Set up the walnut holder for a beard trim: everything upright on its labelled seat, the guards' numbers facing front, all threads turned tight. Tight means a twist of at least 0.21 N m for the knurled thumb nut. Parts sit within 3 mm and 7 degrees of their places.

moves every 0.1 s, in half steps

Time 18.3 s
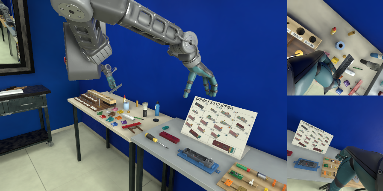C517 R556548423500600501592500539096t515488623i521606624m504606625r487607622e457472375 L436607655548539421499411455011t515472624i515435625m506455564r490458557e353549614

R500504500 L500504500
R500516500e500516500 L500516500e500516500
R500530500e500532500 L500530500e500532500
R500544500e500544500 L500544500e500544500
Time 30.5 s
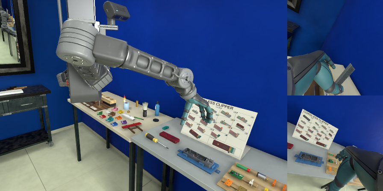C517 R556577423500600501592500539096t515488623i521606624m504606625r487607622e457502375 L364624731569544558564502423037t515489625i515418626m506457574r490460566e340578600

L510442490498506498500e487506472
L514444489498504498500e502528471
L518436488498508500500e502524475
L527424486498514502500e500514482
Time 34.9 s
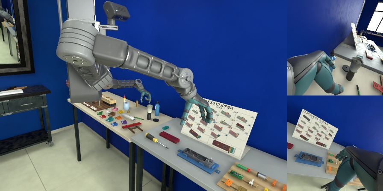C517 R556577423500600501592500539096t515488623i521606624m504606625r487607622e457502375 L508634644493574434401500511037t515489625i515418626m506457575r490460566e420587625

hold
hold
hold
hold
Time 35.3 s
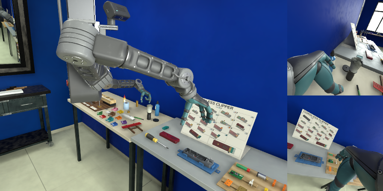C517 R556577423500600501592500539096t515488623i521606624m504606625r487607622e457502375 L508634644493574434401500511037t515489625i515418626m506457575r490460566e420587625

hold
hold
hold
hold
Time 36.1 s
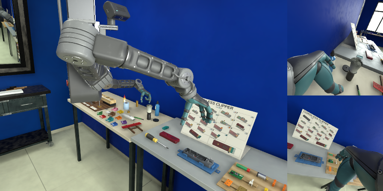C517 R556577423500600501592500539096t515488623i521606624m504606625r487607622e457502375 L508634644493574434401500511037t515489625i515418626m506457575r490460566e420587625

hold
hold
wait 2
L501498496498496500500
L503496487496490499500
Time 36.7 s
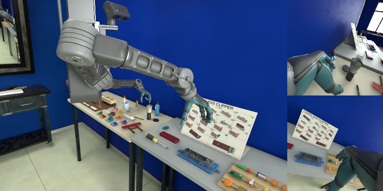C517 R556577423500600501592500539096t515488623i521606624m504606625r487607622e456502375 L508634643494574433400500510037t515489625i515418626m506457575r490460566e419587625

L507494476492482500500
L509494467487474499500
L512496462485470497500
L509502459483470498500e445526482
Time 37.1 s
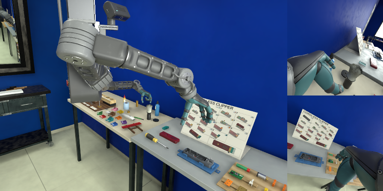C517 R556577423500600501592500539096t515488623i521606624m504606625r487607622e457502375 L511633637506569428400501493037t515489625i515418626m506457575r490460566e410593622

L510514463485472499500
L508522472487478499500
L506524480491486498500
L502520491496492499500
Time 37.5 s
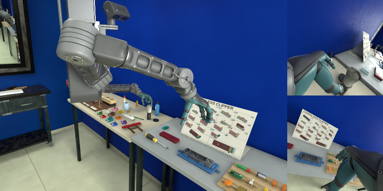C517 R556577423500600501592500539096t515488623i521606624m504606625r487607622e457502375 L513636631518562423403500477037t515489625i515418626m506457575r490460566e403597619

L500512498
hold
hold
L501504496
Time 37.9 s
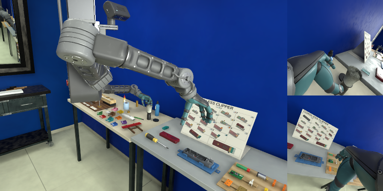C517 R556577423500600501592500539096t515488623i521606624m504606625r487607622e457502375 L513638631519561423403500476037t515489625i515418626m506457575r490460566e403598618

L502510491
L505516485
L504518481502500500500
L503518479
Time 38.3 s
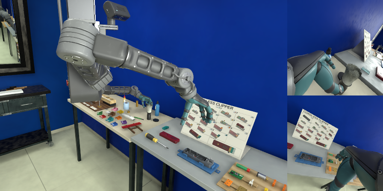C517 R556577423500600501592500539096t515488623i521606624m504606625r487607622e457502375 L513641627519562424403501476037t515489625i515418626m506457575r490460566e403599616

L504520481
L506520480
L506520480
L503520479
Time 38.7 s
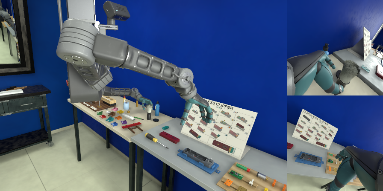C517 R556577423500600501592500539096t515488623i521606624m504606625r487607622e457502375 L514645623519562424403501476037t515489625i515418626m506457575r490460566e403601614

L505522476
L507526470
L508530465
L507526470
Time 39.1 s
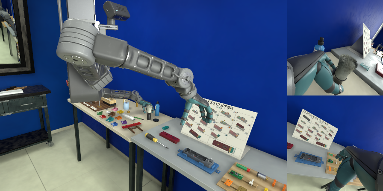C517 R556577423500600501592500539096t515488623i521606624m504606625r487607622e457502375 L516650617519562424403501476037t515489625i515418626m506457575r490460566e404603611

L505518478
L504510489
hold
L500500500
hold
Lt500495500i500505500
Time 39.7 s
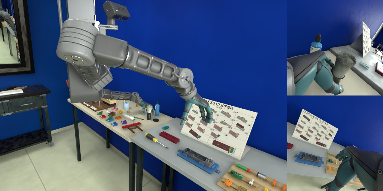C517 R556577423500600501592500539096t515488623i521606624m504606625r487607622e457502375 L516652615519562424403501476037t515489625i515418626m506457575r490460566e404605610

Lt500489500i500511500
Lt500489500i500512500
Lt500489500i500513500
Lt500490500i500507500
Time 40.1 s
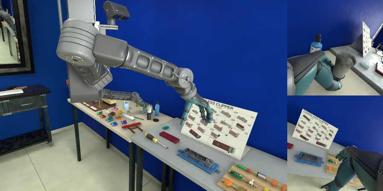C517 R556577423500600501592500539096t515488623i521606624m504606625r487607622e457502375 L516652615519562424403501476018t515477625i515431626m507457574r490460566e404605610

Lt500495499i500505499
Li501508498m500500499
Lt500491497i502513496m500500497r500500497
Lt501485496i503517495
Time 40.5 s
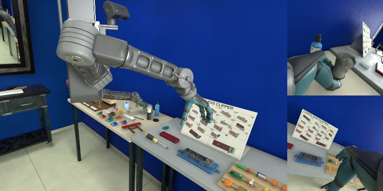C517 R556577423500600501592500539096t515488623i521606624m504606625r487607622e457502375 L516652615519562424403501476016t515477625i515434625m507457573r490460565e404605610

Lt501483496m500500497r500500497
Li502516496m500500497r500500497
Lt501483495i502516495m500500497
Li502517495m500500497r500500497
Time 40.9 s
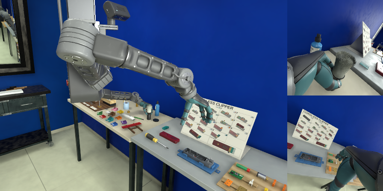C517 R556577423500600501592500539096t515488623i521606624m504606625r487607622e457502375 L516652615519562424403501476015t515476624i516434626m507457569r490460561e404605610

L500498500t501482495m500500497r500499497
Lm500500497
Lm500500497r500499498
Lt502483496m500500497r500499498
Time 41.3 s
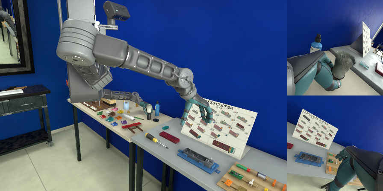C517 R556577423500600501592500539096t515488623i521606624m504606625r487607622e457502375 L516652615519562424403501476015t515475624i515434626m507457565r490459557e404604610

hold
Lm500499499r500499499
hold
L500498500
hold
L500498500
L500492500
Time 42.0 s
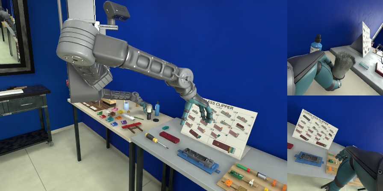C517 R556577423500600501592500539096t515488623i521606624m504606625r487607622e457502375 L516652615519562424403501476015t515476624i515435626m507456563r490457556e404604610

L498484502
L488470511500498500500
L472458521502496500500
L449454536502490502500
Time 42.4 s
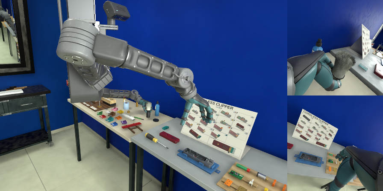C517 R556577423500600501592500539096t515488623i521606624m504606625r487607622e457502375 L514646617521562425403501474015t515476624i515435626m507456563r490457556e399603612

L431456549502486502500
L421460557503484503500
L417464560503484503500e414462518
L416466562502484502500t503482496m500499499e417460513
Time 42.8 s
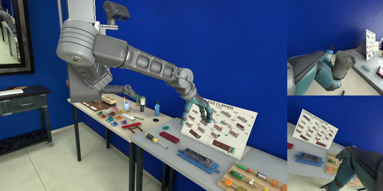C517 R556577423500600501592500539096t515488623i521606624m504606625r487607622e457502375 L499638628527565429407500464015t515476624i515435626m507456563r490457556e382597616

L414468563502484502500
L414470563503484503500
L414472563503484503500
L412476563503482503500
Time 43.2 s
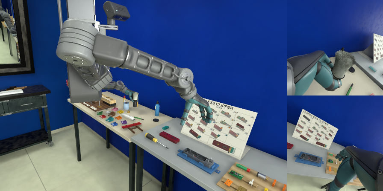C517 R556577423500600501592500539096t515488623i521606624m504606625r487607622e456502375 L483632640534567434411499454016t516475624i515434626m507455562r490457556e366589616

L412478563502482502500
L412480563502482502500
L414482563503484503500
L412484563503484503500
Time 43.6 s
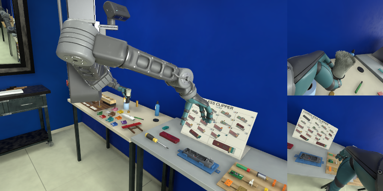C517 R556577423500600501592500539096t515488623i521606624m504606625r487607622e457502375 L463627655542569441419499442016t516475624i515434626m507455562r490457556e356586611

L412486563503482503500
L412490565505482503500e471488480
L412492565505482503500e474488485
L410494566505482503500e481490488
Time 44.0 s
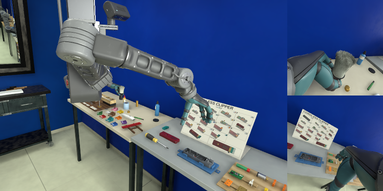C517 R556577423500600501592500539096t515488623i521606624m504606625r487607622e457502375 L447625667547571448426499433016t516475624i515434626m507455562r490457556e350584607

L410496564503482503500e485494489
L412500563503484503500e490494494
L416504562503484503500e493494497
L426510554503486503500e498496500
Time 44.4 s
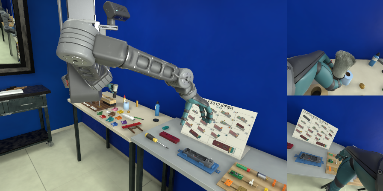C517 R556577423500600501592500539096t515488623i521606624m504606625r487607622e457502375 L426625683552573456436500423016t516475624i515434626m507455562r490457556e347582605

L442518542502488502500e502500502
L467520526502492502500
L486516511
L497510503
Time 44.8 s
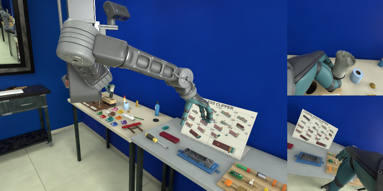C517 R556577423500600501592500539096t515488623i521606624m504606625r487607622e457502375 L418629689554575461441500419016t516475624i515434626m507455562r490457556e348583606

hold
hold
hold
L502502502t500483495
L503506503502500500500
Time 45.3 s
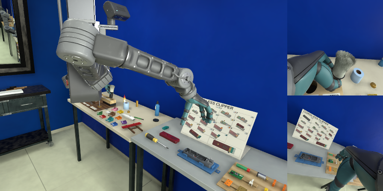C517 R556577423500600501592500539096t515488623i521606624m504606625r487607622e457502375 L418630689554575461441500419016t516475624i515434626m507455562r490457556e348583606

L503508505
L503510503502500500500
L503510505502500500500
L503510503502500500500
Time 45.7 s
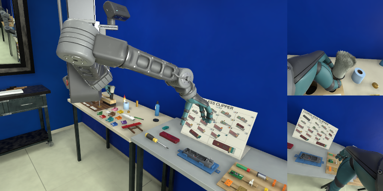C517 R556577423500600501592500539096t515488623i521606624m504606625r487607622e457502375 L419632690554575462441501419016t515475624i515434626m507455562r490457556e350584606

L502508502
L502508500
L502506498
L502504498
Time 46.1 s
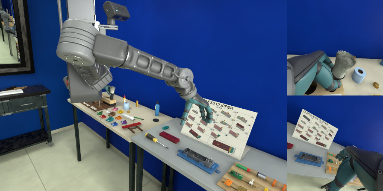C517 R556577423500600501592500539096t515488623i521606624m504606625r487607622e457502375 L419633690554575462441502419016t515475624i515434626m507455562r490457556e350585606

L502504500500500498500
L498506502496500493500t502483496
L493508506491500490500
L491510506491500488500
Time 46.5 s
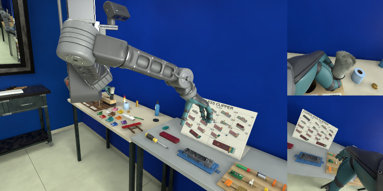C517 R556577423500600501592500539096t515488623i521606624m504606625r487607622e457502375 L419635691558571459441502419016t515476624i515434626m507455562r490457556e352586607

L491510506491500488500
L493510506491500490500
L495510505494500491500
L497510505496500493500
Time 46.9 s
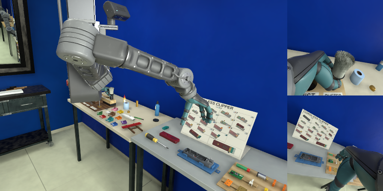C517 R556577423500600501592500539096t515488623i521606624m504606625r487607622e457502375 L418637692563564456441502419016t516476624i515435626m507455562r490457556e356588609

L496512501497500495500
L498512500
L500512500
L500512500
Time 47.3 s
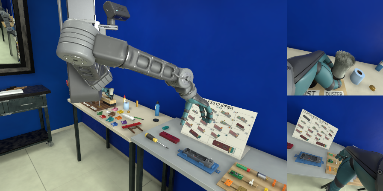C517 R556577423500600501592500539096t515488623i521606624m504606625r487607622e457502375 L418639692564562455441502419016t516476624i515434626m507455562r490457556e358589609

L500512500
L500512500
L500512500
L500512500
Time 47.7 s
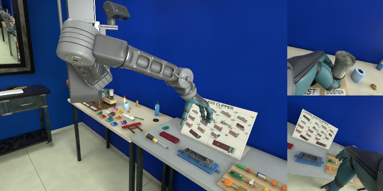C517 R556577423500600501592500539096t515488623i521606624m504606625r487607622e457502375 L418642692564562455441502419016t516476624i515434626m507455562r490457556e359590610

L500510500
hold
L500502502
hold
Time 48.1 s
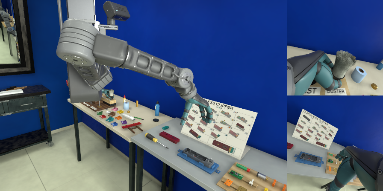C517 R556577423500600501592500539096t515488623i521606624m504606625r487607622e457502375 L418643692564562455441502419016t516476624i515435626m507455562r490457556e360590610

hold
Lt501486497i502513496
Lt500495499i500504499
Lt500501500i500499500
Lt500503500i500497500
Lt500505500i500495500
Lt499509500i500488500m500501505r500501504
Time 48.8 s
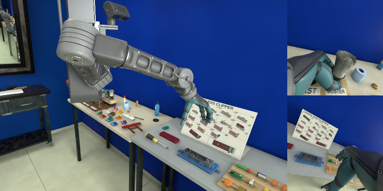C517 R556577423500600501592500539096t515488623i521606624m504606625r487607622e457502375 L418643692564562455441502419021t517479625i515431626m507455562r490457556e360590610

Lt499506500i500491500m500502507r500501505
Lt499502500m500502507r500501505
Lm499500506r500501505
Lm499500505r500501505
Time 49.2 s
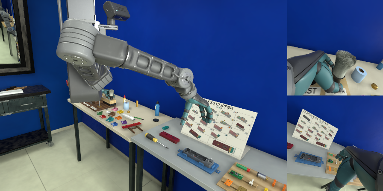C517 R556577423500600501592500539096t515488623i521606624m504606625r487607622e457502375 L418643692564562455441502419030t515485625i515422626m506457571r490459562e360590610

Li500501500
Lt500499500
L498498500
L495494503
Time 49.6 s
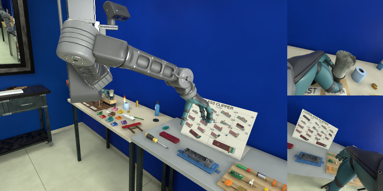C517 R556577423500600501592500539096t515488623i521606624m504606625r487607622e457502375 L417643692564562455441502419029t515484625i515423626m506457574r490460566e360590610

L487490507
L479480515
L473470518
L475456518500502500500e487474513
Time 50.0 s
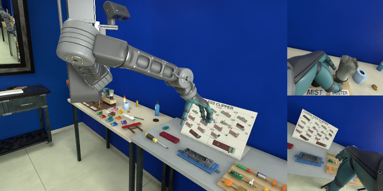C517 R556577423500600501592500539096t515488623i521606624m504606625r487607622e457502375 L413638695564562455441502419029t515484625i515423626m506457574r490460566e359588612

L482442512502504500500e480472511
L496422501503510497500e476472503
L512410489503514497500
L524414480505520497500
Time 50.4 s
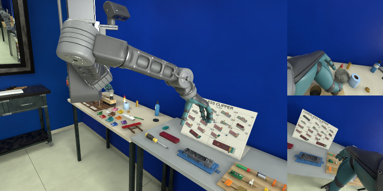C517 R556577423500600501592500539096t515488623i521606624m504606625r487607622e457502375 L413622694561563452435505424029t515484625i515423626m506457574r490460566e355582613

L531426473507524496500
L540448466509530494500
L544466461508534492500
L548480460508536492500
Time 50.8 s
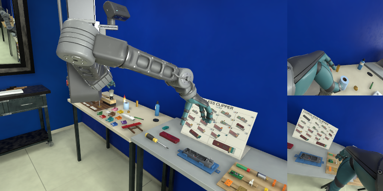C517 R556577423500600501592500539096t515488623i521606624m504606625r487607622e457502375 L421612687552564444421512440029t515484625i515423626m506457574r490460566e355581614

L548484458511536493500e514496517
L548488458511536493500e514494517
L546488459511536493500
L548488458510536491500
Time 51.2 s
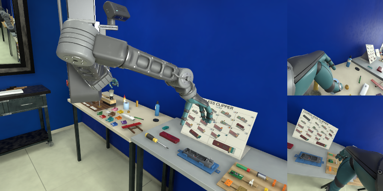C517 R556577423500600501592500539096t515488623i521606624m504606625r487607622e457502375 L430609678540567437409520464029t515484625i515423626m506457574r490460566e358580618

L548488458510536491500
L546490459509536494500
L541490462509534494500
L532492470507524496500
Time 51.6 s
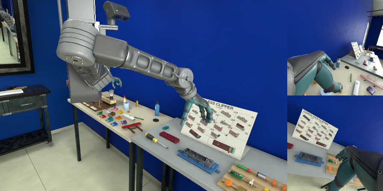C517 R556577423500600501592500539096t515488623i521606624m504606625r487607622e457502375 L439607669527570434404526489029t515484625i515423626m506457574r490460566e363580621

L522494481505516497500
L510498491
hold
hold
B500501500
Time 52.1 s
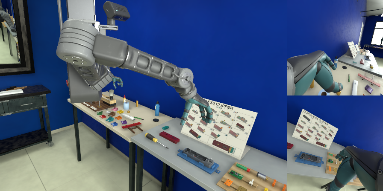C517 R556577423500600501592500539096t515488623i521606624m504606625r487607622e457502375 L441607667524571434404527494029t515484625i515423626m506457574r490460566e365580622

B497509500
B491523500
B486537500
B484543500
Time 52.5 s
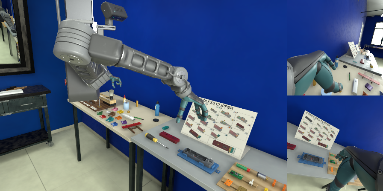C517 R550577429500600501592500539096t515488623i521606624m504606625r487607622e451502382 L435607673524571433404527494029t515484625i515423626m506457574r490460566e359580628

B485538500
B490525500
hold
hold
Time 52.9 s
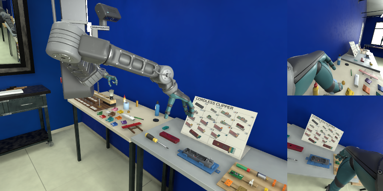C517 R541578438500600501592500539096t515488623i521606624m504606625r487607622e442502391 L426606683524571434404527494029t515484625i515423626m506457574r490460566e350580637

hold
hold
hold
hold
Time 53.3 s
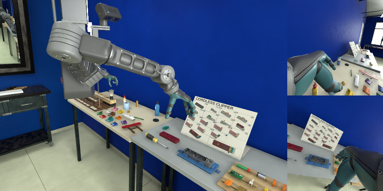C517 R542577437500600501592500539096t515488623i521606624m504606625r487607622e442502390 L427607682524571434404527494029t515484625i515423626m506457574r490460566e351580637

hold
Li500499500
Lt499505501i499493501
Lt499515501i499483501
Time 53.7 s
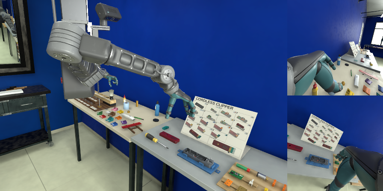C517 R542577437500600501592500539096t515488623i521606624m504606625r487607622e442502390 L427607682524571434404527494031t515485625i515420626m506457574r490460566e350580637

Lt500523500i500477499
Lt501522498i501481497
hold
hold
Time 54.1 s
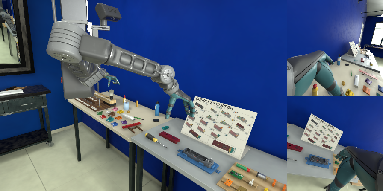C517 R542577437500600501592500539096t515488623i521606624m504606625r487607622e442502390 L426607682524571434404527494069t516511623i515396624m506457574r490460566e350580637

hold
Lt499501500
L503502497500502500500t499487501i499509501
L508506492502506500500t500484500i500511502
